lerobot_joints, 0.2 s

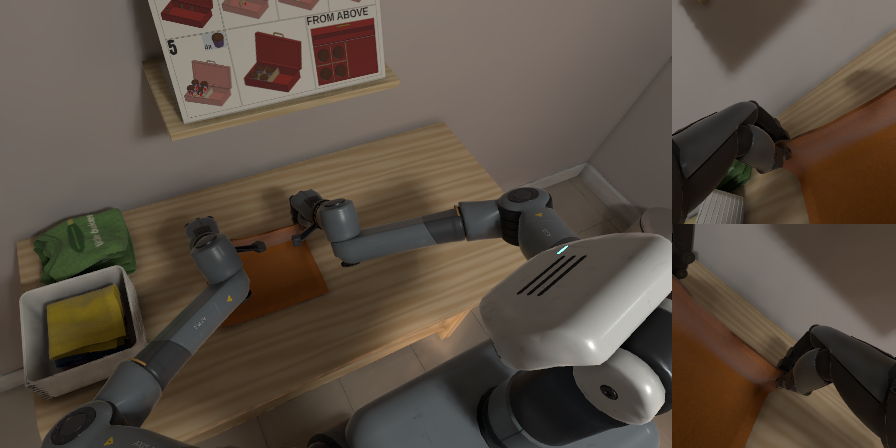R joints 53 43 -82 95 12 -58 91, 631 -67 864, 16 1 -99, 99 0 16, 0, tips 13 38 124, 24 50 125, 6 53 127, -13 47 121. L joints 41 48 -67 95 11 -54 78, 647 148 868, 17 0 -99, -99 -1 -17, 0, tips 16 -45 121, 24 -57 125, 6 -55 123, -13 -51 121. Torso joints 707. Base. Camera 66 227 1757, 48 -34 -81, -46 -88 10
{"right_j1.pos": 53.2, "right_j2.pos": 42.9, "right_j3.pos": -82.1, "right_j4.pos": 94.7, "right_j5.pos": 12.4, "right_j6.pos": -58.0, "right_j7.pos": 91.0, "right_grip.pos": 0, "right_thumb_x.pos": 13.3, "right_thumb_y.pos": 38.1, "right_thumb_z.pos": 124.4, "right_index_x.pos": 23.8, "right_index_y.pos": 50.3, "right_index_z.pos": 124.9, "right_middle_x.pos": 5.6, "right_middle_y.pos": 52.7, "right_middle_z.pos": 126.5, "right_ring_x.pos": -12.6, "right_ring_y.pos": 47.3, "right_ring_z.pos": 120.5, "left_j1.pos": 40.6, "left_j2.pos": 48.2, "left_j3.pos": -66.7, "left_j4.pos": 95.4, "left_j5.pos": 10.6, "left_j6.pos": -53.7, "left_j7.pos": 78.3, "left_grip.pos": 0, "left_thumb_x.pos": 16.2, "left_thumb_y.pos": -44.6, "left_thumb_z.pos": 121.0, "left_index_x.pos": 24.3, "left_index_y.pos": -56.6, "left_index_z.pos": 124.7, "left_middle_x.pos": 5.6, "left_middle_y.pos": -55.3, "left_middle_z.pos": 123.1, "left_ring_x.pos": -12.9, "left_ring_y.pos": -51.2, "left_ring_z.pos": 121.2, "t1.pos": 707.5, "forward.pos": 0.0, "left.pos": 0.0, "turn_left.pos": 0.0}

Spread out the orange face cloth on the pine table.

{"right_j1.pos": 51.1, "right_j2.pos": 44.6, "right_j3.pos": -83.3, "right_j4.pos": 98.9, "right_j5.pos": 5.0, "right_j6.pos": -60.2, "right_j7.pos": 95.6, "right_grip.pos": 0, "right_thumb_x.pos": 22.4, "right_thumb_y.pos": 78.9, "right_thumb_z.pos": 102.8, "right_index_x.pos": 22.0, "right_index_y.pos": 27.8, "right_index_z.pos": 114.2, "right_middle_x.pos": 5.6, "right_middle_y.pos": 37.5, "right_middle_z.pos": 118.6, "right_ring_x.pos": -12.6, "right_ring_y.pos": 47.8, "right_ring_z.pos": 120.5, "left_j1.pos": 36.8, "left_j2.pos": 50.1, "left_j3.pos": -66.2, "left_j4.pos": 99.2, "left_j5.pos": 2.9, "left_j6.pos": -53.8, "left_j7.pos": 82.6, "left_grip.pos": 0, "left_thumb_x.pos": 21.6, "left_thumb_y.pos": -72.2, "left_thumb_z.pos": 105.9, "left_index_x.pos": 22.4, "left_index_y.pos": -34.9, "left_index_z.pos": 114.6, "left_middle_x.pos": 5.6, "left_middle_y.pos": -47.7, "left_middle_z.pos": 119.7, "left_ring_x.pos": -13.0, "left_ring_y.pos": -51.2, "left_ring_z.pos": 121.2, "t1.pos": 707.5, "forward.pos": 0.0, "left.pos": 0.0, "turn_left.pos": 0.0}
